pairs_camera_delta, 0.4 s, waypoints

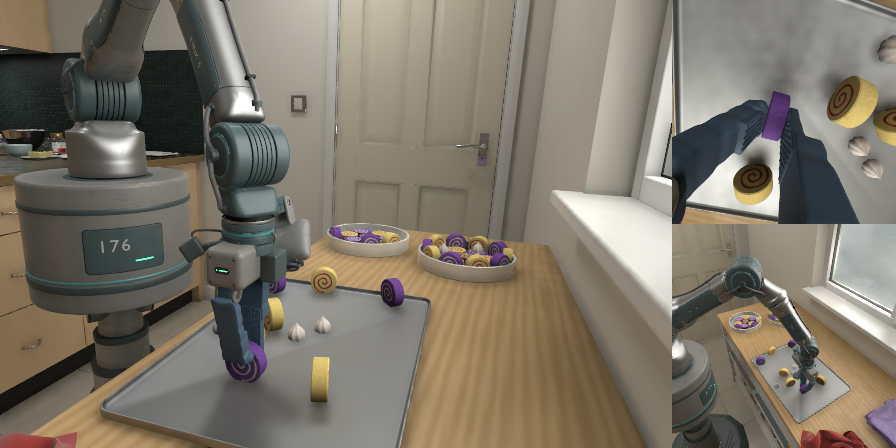R -113 160 566, -4 97 24, 31 -21 93, 19. Base. Camera 335, 3 -97 -23

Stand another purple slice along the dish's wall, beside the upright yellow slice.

position x=+5 y=-57 z=-7 rotation rx=+0.0 ry=-0.7 rz=-0.2 grip=-1 | base forward=+0 left=+0 turn_left=+0.0
